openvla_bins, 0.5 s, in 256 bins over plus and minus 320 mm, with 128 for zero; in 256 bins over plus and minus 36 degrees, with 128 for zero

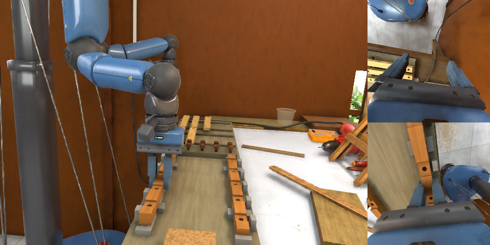R -53 132 700, -4 98 21, -99 -6 8, 21. L -71 -135 1445, -4 97 23, 9 -22 97, 94. Base. Camera 349, 4 -97 -24

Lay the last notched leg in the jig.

128 132 129 132 128 128 0 128 128 128 128 128 128 254 128 128 128
